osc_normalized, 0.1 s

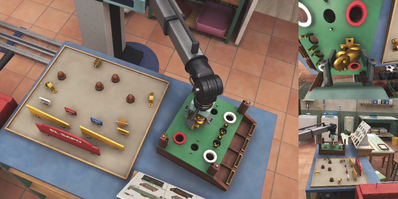R 577 -638 115, 0 0 -100, -99 16 0, 67. Base. Camera 562 -1203 1147, -16 48 -86, 93 37 4

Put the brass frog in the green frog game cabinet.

[0.001, 0.000, -0.011, 0.000, 0.000, 0.000, -0.17, 0.000, 0.000, 0.000]
